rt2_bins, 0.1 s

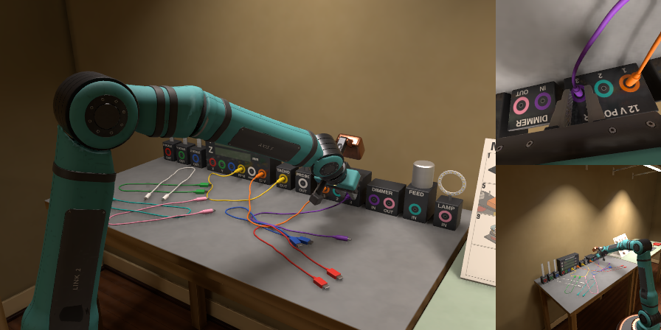R 883 59 45, 66 24 -71, -34 94 0, 21. Camera 22 -783 561, 50 80 -34, 84 -54 -3

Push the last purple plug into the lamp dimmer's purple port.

0 122 126 135 128 128 128 206
